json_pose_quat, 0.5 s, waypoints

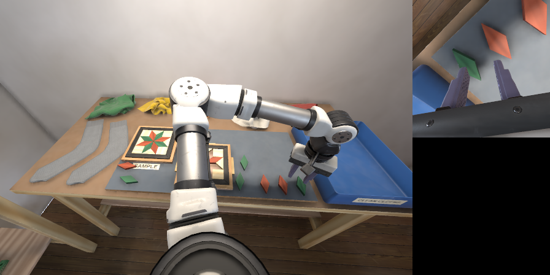R 560 -297 63, 0 1 -100, 46 89 1, 37. Base. Camera 252 4 545, 71 4 -71, 5 -100 0
{"arm": {"position": [0.560, -0.297, 0.063], "rotation": [0.002, -0.237, -0.971, -0.004], "gripper": 0.037}, "base": [0.000, 0.000, 0.000]}

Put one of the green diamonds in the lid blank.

{"arm": {"position": [0.553, -0.321, 0.054], "rotation": [-0.003, -0.219, -0.976, -0.001]}}
